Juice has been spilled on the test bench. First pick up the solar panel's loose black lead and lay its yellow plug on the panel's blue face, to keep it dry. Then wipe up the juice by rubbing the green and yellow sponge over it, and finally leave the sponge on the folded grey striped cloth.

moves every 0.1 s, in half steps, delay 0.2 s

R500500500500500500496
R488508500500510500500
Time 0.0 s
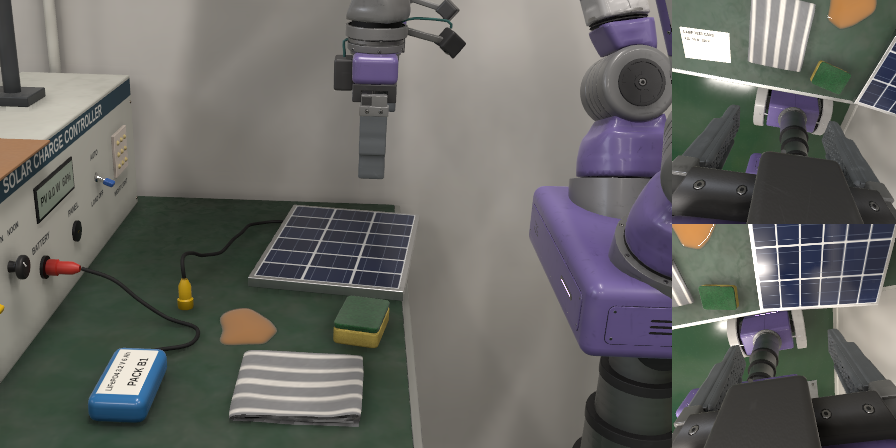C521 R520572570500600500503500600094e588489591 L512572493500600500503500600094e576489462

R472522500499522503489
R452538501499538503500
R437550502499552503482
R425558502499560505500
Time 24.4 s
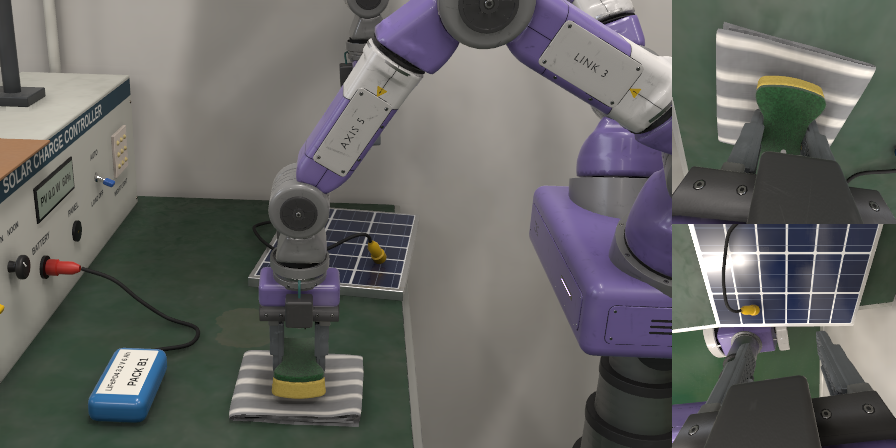C521 R516593595507600500497500600070e576496599 L492638486500599510400500497042e537521474

L500500500500500500540
L500500500500500500540
L500500500500500500537
hold
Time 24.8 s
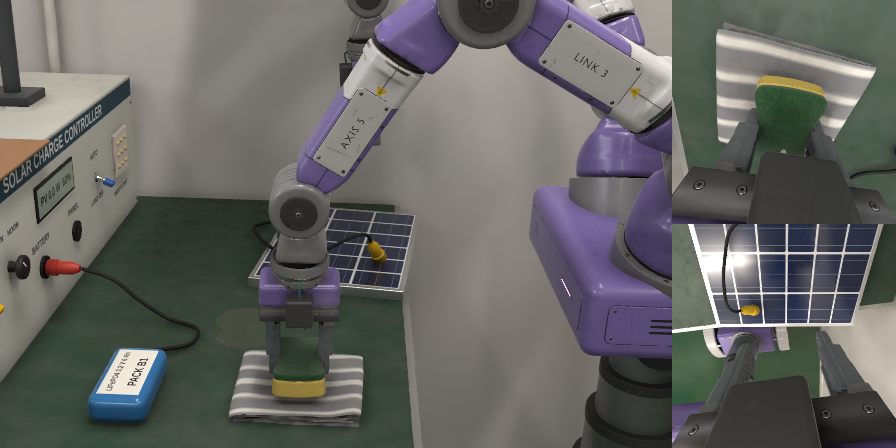C521 R516593595507600500497500600070e576496599 L492638486500599510400500497060e537521474

hold
hold
hold
hold
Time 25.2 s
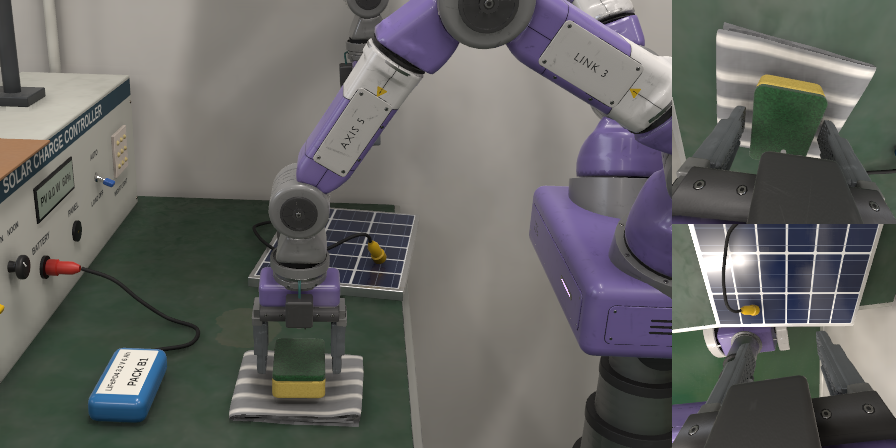C521 R516593595507600500497500600070e576496599 L492638486500599510400500497087e537521474

L500496500
L500474500
L500446500
L505418497
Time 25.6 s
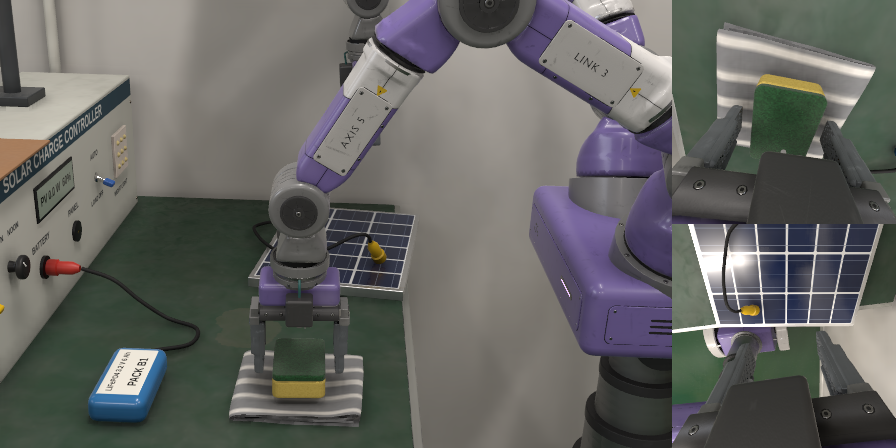C521 R516593595507600500497500600070e576496599 L492637486500599510400500497089e538520474

L517404490
L539406479
L558416468
L567426463
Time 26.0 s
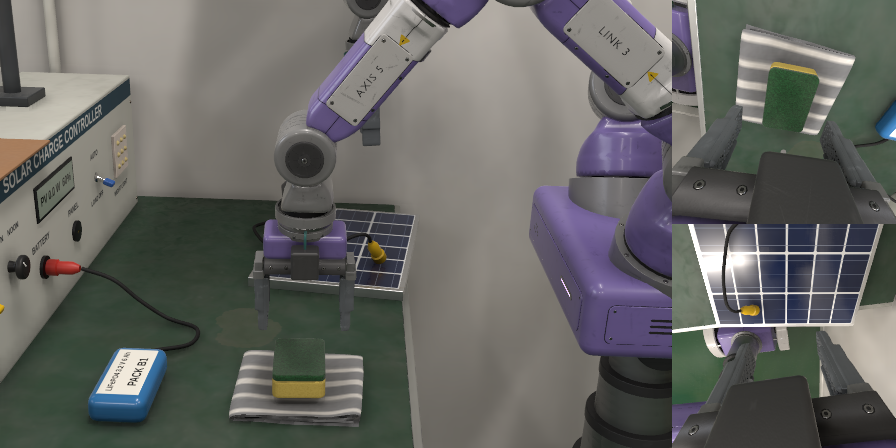C521 R516593595507600500497500600070e576496599 L494620485499599510400500497089e545510473

L565434464
L553448471
L538462478
L520480491
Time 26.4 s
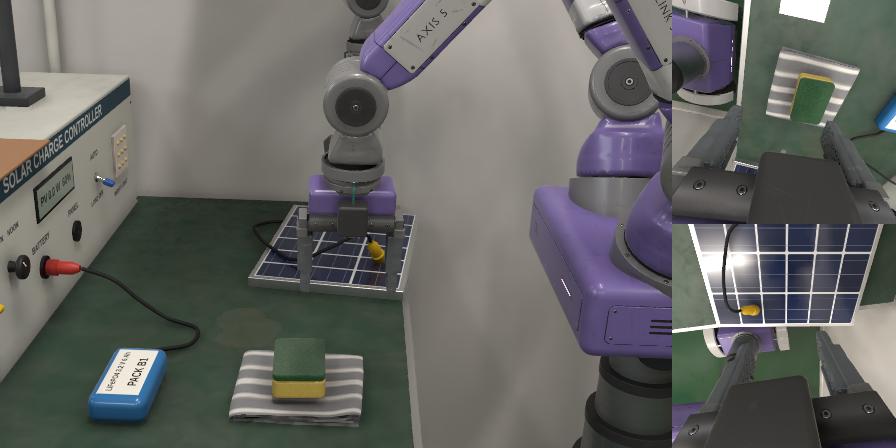C521 R516593595507600500497500600070e576496599 L508604477499599510400500497089e561496467

L507494496
hold
hold
hold
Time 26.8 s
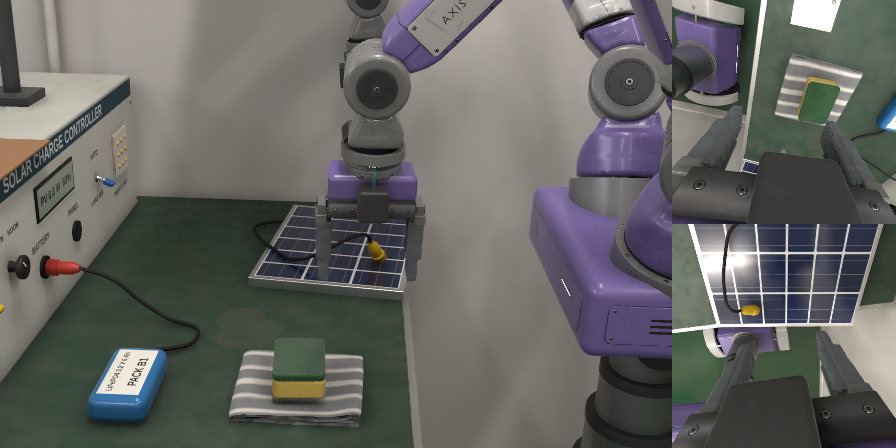C521 R516593595507600500497500600070e576496599 L511600475500599510400500497089e568493464

hold
hold
hold
hold
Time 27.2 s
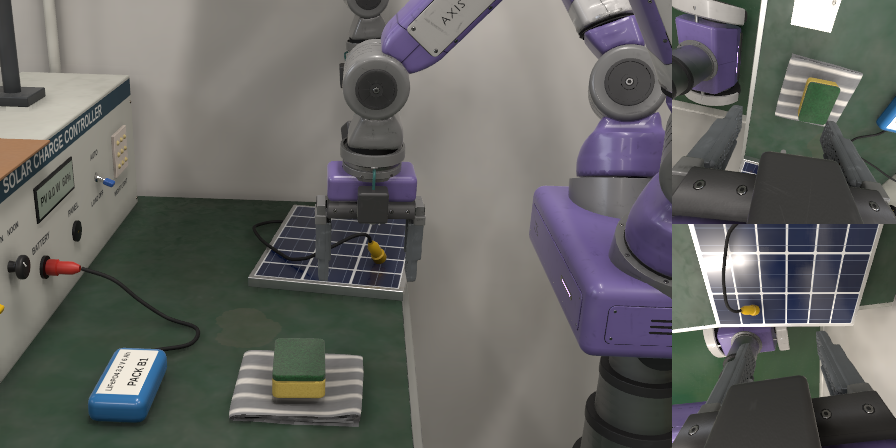C521 R516593595507600500497500600070e576496599 L511601475500599510400500497089e568493464

hold
hold
hold
hold
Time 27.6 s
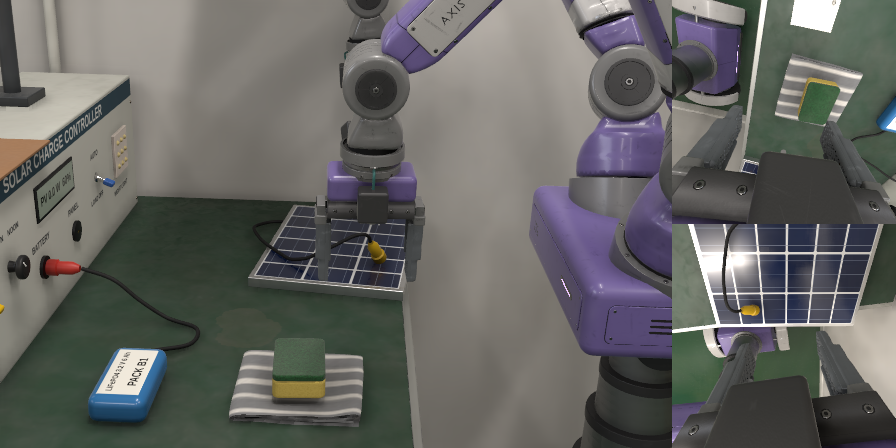C521 R516593595507600500497500600070e576496599 L511601475500599510400500497089e568493464

hold
hold
hold
hold
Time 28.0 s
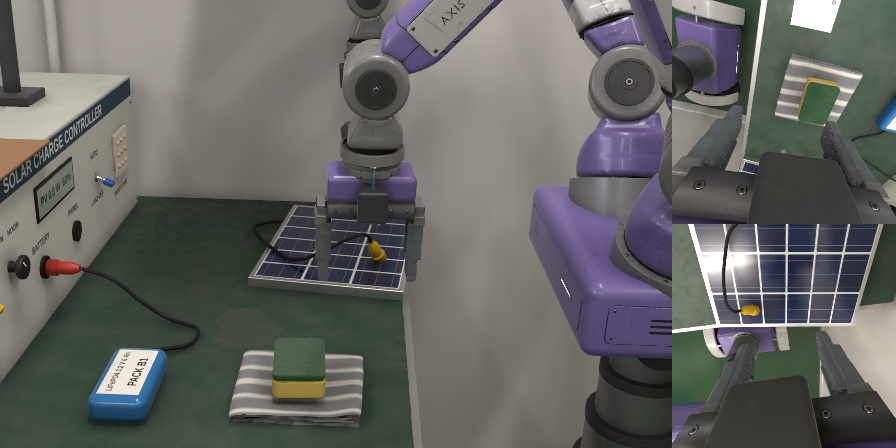C521 R516593595507600500497500600070e576496599 L511601475500599510400500497089e568493464

done
